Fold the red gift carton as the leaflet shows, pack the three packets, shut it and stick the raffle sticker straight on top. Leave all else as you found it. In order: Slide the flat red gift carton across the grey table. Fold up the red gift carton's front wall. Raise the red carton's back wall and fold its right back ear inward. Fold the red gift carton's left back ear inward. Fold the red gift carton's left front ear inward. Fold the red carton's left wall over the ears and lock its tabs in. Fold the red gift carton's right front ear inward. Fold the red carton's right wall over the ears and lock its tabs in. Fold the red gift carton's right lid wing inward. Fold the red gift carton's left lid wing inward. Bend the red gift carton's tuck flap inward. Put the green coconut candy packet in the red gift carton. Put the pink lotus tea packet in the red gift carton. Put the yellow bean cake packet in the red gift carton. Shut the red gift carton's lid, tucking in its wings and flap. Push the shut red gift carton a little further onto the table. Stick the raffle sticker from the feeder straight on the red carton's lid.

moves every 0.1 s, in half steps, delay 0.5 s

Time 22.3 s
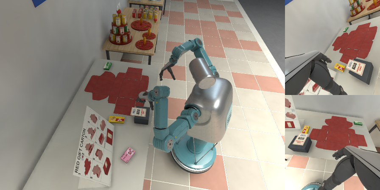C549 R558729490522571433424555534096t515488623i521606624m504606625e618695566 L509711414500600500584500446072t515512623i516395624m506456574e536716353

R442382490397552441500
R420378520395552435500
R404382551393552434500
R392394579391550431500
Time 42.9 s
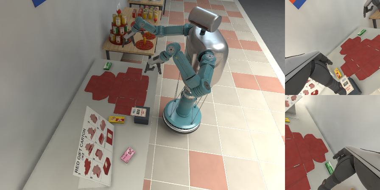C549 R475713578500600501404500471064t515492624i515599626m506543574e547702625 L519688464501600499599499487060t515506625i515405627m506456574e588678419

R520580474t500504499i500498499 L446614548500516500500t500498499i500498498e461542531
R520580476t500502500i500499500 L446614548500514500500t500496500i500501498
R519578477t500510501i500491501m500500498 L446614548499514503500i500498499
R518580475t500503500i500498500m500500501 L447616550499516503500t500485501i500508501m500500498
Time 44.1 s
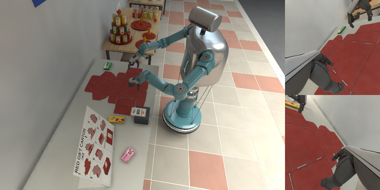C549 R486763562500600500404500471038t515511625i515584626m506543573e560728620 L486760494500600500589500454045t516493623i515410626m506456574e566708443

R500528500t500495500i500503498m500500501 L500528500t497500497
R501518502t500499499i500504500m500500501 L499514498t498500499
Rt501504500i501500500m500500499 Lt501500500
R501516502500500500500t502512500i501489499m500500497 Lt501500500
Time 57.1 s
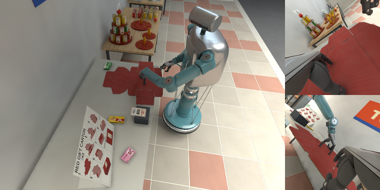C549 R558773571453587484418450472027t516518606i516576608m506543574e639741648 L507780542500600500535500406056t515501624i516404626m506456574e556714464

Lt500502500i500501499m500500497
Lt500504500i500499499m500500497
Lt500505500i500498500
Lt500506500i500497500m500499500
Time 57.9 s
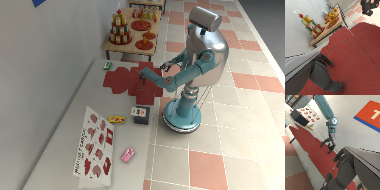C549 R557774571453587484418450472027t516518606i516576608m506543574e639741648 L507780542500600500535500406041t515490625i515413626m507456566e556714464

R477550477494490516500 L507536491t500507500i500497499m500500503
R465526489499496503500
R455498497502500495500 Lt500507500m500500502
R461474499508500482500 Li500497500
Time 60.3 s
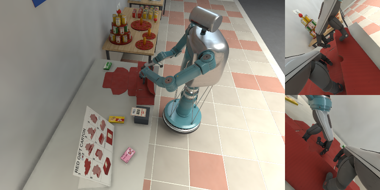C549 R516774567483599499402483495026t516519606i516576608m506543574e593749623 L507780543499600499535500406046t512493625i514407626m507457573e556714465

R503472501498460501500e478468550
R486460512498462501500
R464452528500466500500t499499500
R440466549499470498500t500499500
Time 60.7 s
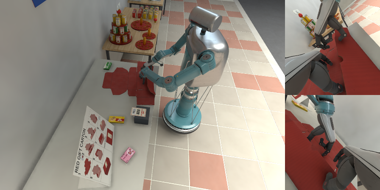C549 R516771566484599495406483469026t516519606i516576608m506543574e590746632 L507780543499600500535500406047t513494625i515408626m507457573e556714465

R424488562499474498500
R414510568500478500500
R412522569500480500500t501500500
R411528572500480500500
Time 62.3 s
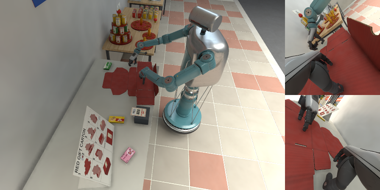C549 R481779596489598487435483426027t516518606i516576608m506543574e567726641 L507780543499600500535500406047t513494625i515408626m507457573e556714465

hold
R497504499
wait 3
R488516492500496500500 L509538490
R479530487500494500500 L509540490
R482528484
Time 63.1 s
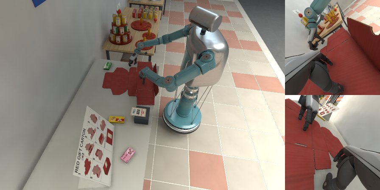C549 R481780597489599487435483426027t516518606i516576608m506543574e567726641 L507780543499600500535500406047t513494625i515408626m507457573e556714465

R492516486500498500500 L510542487
R498508484
R499506483
R498502486
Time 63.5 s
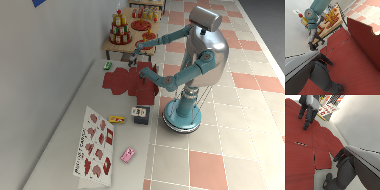C549 R479783595489598487437483424027t516518606i516576608m506543574e565726637 L507780543499600500535500406047t513494625i515409626m507457573e556714465

R497498493
R498490496
R498482494t501500500
R499474492
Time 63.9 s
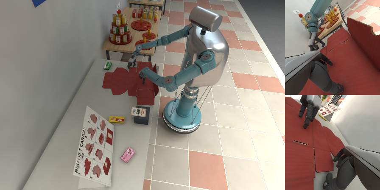C549 R478784592489598487437483424027t516518606i516576608m506543574e564726634 L507780543499600500535500406047t513494625i515408626m507457573e556714465

R497468488
R498466484
R497464477
R497464471t502501500
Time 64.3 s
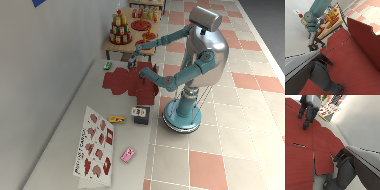C549 R478782591489598487438483424027t515517606i516576608m506543574e564726635 L507780543499600500535500406047t513494625i515409626m507457573e556714465

R497468471
R498480494
R497492519t502501500
R497498523t500500499
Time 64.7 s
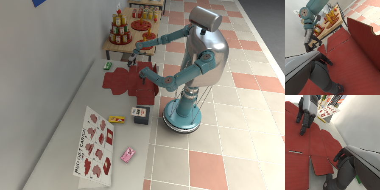C549 R478775589489598487438483424028t515517607i516576608m506543574e564724637 L507780543499600500535500406047t513495625i515409626m507457573e556714465

Rt499500500
hold
hold
R490532513
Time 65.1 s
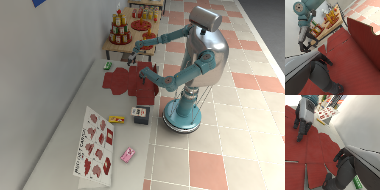C549 R478769588489598487438483424027t517518607i516576608m506543574e563723638 L507780543499600500535500406047t513494625i515408626m507457573e556714465

R485562521
R486570512
R488556496500498500500
R493522477500494500500
R498488460502488499500
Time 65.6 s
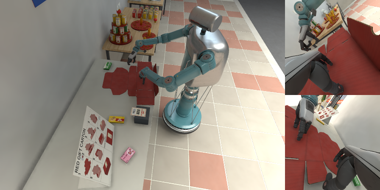C549 R478770589489598487438482424027t516518607i516576608m506543574e563723638 L507780543499600500535500406047t513494625i515408626m507457573e556714465

R503462449507480501500
R506450441510474502500
R507456434512472504500
R506470426513472505500
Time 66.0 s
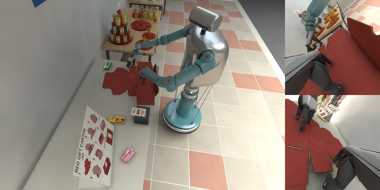C549 R476781590489598486439482423027t516518607i516576608m506543574e561725631 L507780543499600500535500406047t513495625i515409626m507457573e556714465

R506490420512470508500
R506504420512470508500
R504520427512474508500
R503532438509478507500
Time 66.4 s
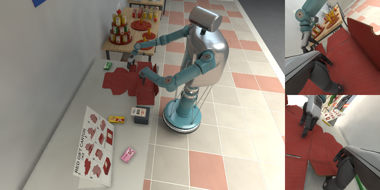C549 R477773580489599489451485414027t516518607i516576608m506543574e558721628 L507780543499600500535500406047t513495625i515409626m507457573e556714465

R501538456507484506500
R499526472503492503500t500500499
R496478502497504499500e497494519
R493430525493516494500t501500499e499488559
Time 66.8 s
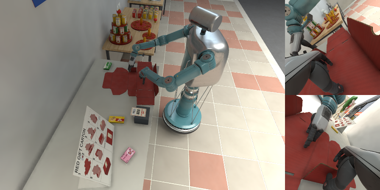C549 R479771565485599496471492405027t516518607i516576608m506543574e554719617 L507780543499600500535500406047t513495625i515408626m507457573e556714465

R493416540492514497500
R495430541493504503500t500499500
R498460546494488511500
R499488555494476518500
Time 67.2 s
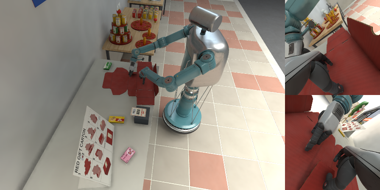C549 R479775557483598498479494402027t516518606i516576608m506543574e553718612 L507780543499600500535500406047t513494625i515408626m507457573e556714465

R501504560497470523500
R500504558497470523500
R501502543497476519500
R499504529498484512500
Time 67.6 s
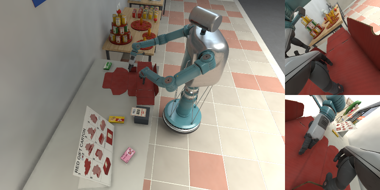C549 R479760564481598494474489404027t517518606i516576608m506543574e554716625 L507780543499600500535500406047t513494625i515408626m507457573e556714465

R496504512500492504500
hold
R497502499
hold
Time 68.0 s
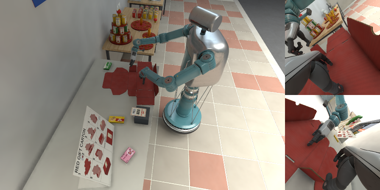C549 R479760576468594486496484401027t516517606i516576608m506543574e558719633 L507780543499600500535500406047t513495625i515408626m507457573e556714465

hold
Rt500500501i500501502
Rt501496508i499507509
Rt501487516i498518516
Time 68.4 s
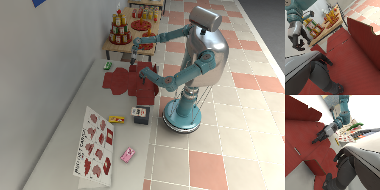C549 R479760578466592484502484401027t516517606i516576608m506543574e558719634 L507780543499600500535500406047t513495625i515408626m507457573e556714465

Rt498477515i499523513
Rt498476509i500518507
Rt499484502i501508501
Ri501505500
Rt500497499i501503499
hold
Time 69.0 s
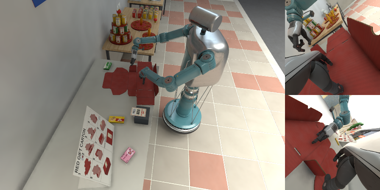C549 R479760578466593484502484401042t517509618i514589622m506543574e558719634 L507780543499600500535500406047t513495625i515408626m507457573e556714465

hold
hold
hold
hold
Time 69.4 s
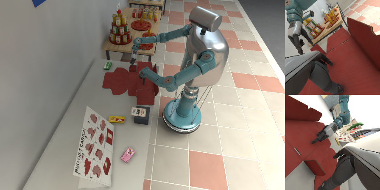C549 R479760578466593484502484401069t516490623i515604624m506543574e558719634 L507780543499600500535500406047t513495625i515408626m507457573e556714465

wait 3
R496510500t500502501i500498501
R496518500498498501500t500505502i500495502
R497522499
R498522501497500499500t500506501i500494501
R498522501497500499500t500504501i500495501
R496522502t500511502i500489502m500500497
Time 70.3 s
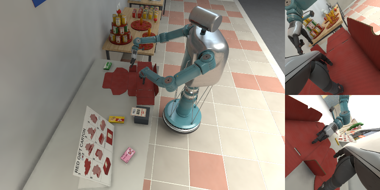C549 R479760579466593484502484401071t515488623i516605624m506543574e558719634 L507780543499600500535500406047t513495625i515408626m507457573e556714465

R496520500497498499500t500502500i500498500m499500500
R496520500t500501499i500498499m500500501
R497522499498500501500
R497522499498500501500t500501499i500499499
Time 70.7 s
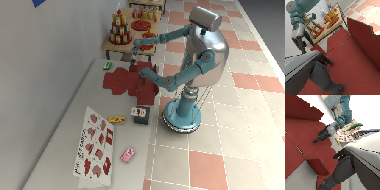C549 R479764579466592482503482402060t515495625i516598626m506543574e559720632 L507780543499600500535500406047t513495625i515408626m507457573e556714465

R498518501t500503500i500496500
R496514502497500499500t500504500
Rt499504500
Rt500506500i500494500m500500499
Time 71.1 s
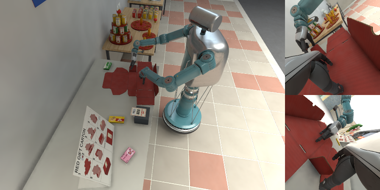C549 R479769579466592480504480402055t515498625i516593625m506543574e559721631 L507780543499600500535500406047t513495625i515408626m507457573e556714465

Rt500501500i499500500m499500500
Rt500501500i499500500m499500500
Rt500506500i500495500m500500499
Rt500501500i500499500m501500500
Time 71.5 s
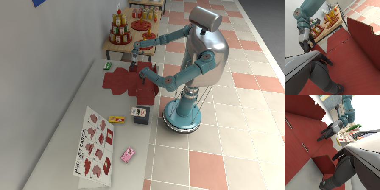C549 R479770579466591479504479402049t515503625i516590626m506543574e559722630 L507780543499600500535500406047t513495625i515408626m507457573e556714465

Rt500504500i500497500
Rt500499500i500502500
hold
hold
Rt500506500i500494500m500500499
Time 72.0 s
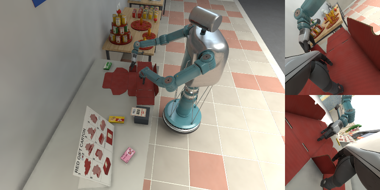C549 R479770579466592479504479402042t515507625i515585626m506544574e559722630 L507780543499600500535500406047t513495625i515408626m507457573e556714465

Rt500501500i500499500m499500500
Rt500504500i500496500
Rt501514499i501487499m500500498
Rt500500499i500500499m500500501
Rt499500500i500501500m500500501
Rt499495500
Rt500499500
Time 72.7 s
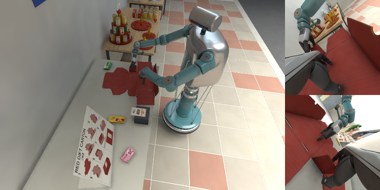C549 R479770579466592479504479402038t515510625i515583626m506543574e559722630 L507780543499600500535500406047t513495625i515408626m507457573e556714465

hold
Rt500502500i500499500
Rt500507500i500494500m500500499
Rt500502500i500498500m501500500
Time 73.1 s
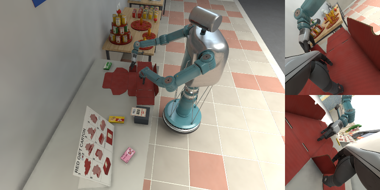C549 R479770579466592479504479402034t515513624i515581626m506543574e559722630 L507780543499600500535500406047t513495625i515408626m507457573e556714465

Rt500505500i500495500
Rt501511499i501490499m500500497
Rt500501500i500498500m499500500
Rt500499500
Rm500500502
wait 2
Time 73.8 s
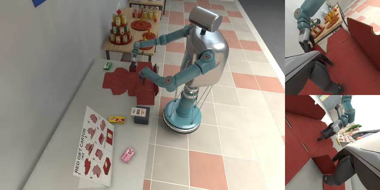C549 R479770579466592479504479402027t515517624i515577626m507543574e559722630 L507780543499600500535500406047t513495625i515408626m507457573e556714465

Rt500502500i500497500
Rt500507499i500492499m500500498
Rt500503500i500497500m500501500
Rt500507499i500493499m500500499
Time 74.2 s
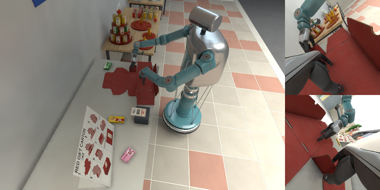C549 R479770579466592479504479402026t515519624i515576626m506543574e559722630 L507780543499600500535500406047t513495625i515408626m507457573e556714465

Rt500498500i500501500m500500501
Rt500504500i500494499m500499500
Rt500499501i500499501m500500501
Rt500503501i500498501
R498502496504500500500t500503500i500497500
R497502493509502501500t500503500i500498500
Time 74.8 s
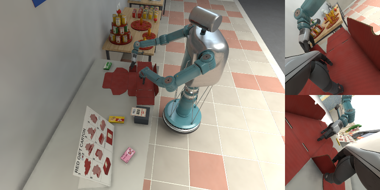C549 R479770579466592479504479402016t515525624i516569625m506544573e559722630 L507780543499600500535500406047t513495625i515408626m507457573e556714465

R496502491511504500500t501509498i501490497m500500499
R496502491513506499500t500501500i500498500m500500501
R497502493513506499500t500503500i500496500m500500501
R497500493513504499500t499501501m500500501
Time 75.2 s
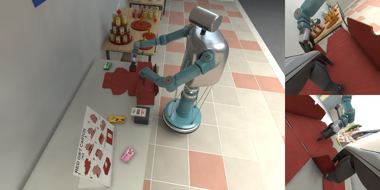C549 R479770579465592481504481402013t515527624i516566626m506543574e559722630 L507780543499600500535500406047t513495625i515408626m507457573e556714465

R498500490513504499500t500503500i500497500
R498500490513504499500t499504500i500496500
R496502491513504499500t500505500i500496500
R497502493510504498500i500496500
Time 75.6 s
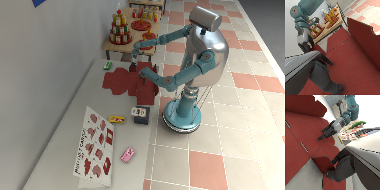C549 R479770577465593489500488401008t516530624i516562625m506543575e559721630 L507780543499600500535500406047t513495625i515408626m507457573e556714465

Rt500505500i501496500
Rt500505500i501496500
R500500500t500505500i501495500
R506494500501500497500t500502499
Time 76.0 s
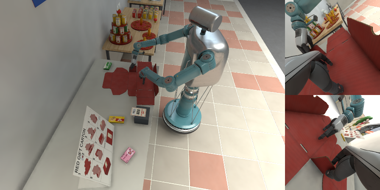C549 R479770576465594499497498400002t515533624i516558625m506543575e558720629 L507780543499600500535500406047t513495625i515408626m507457573e556714465

R520486500500500496500t501511496i501490496m500500498
R537478500500500494500t503521490i504479489m500500497e514498538
R549478499499500492500t504529486i505473484m500500497
R556486500501500491500m500500497
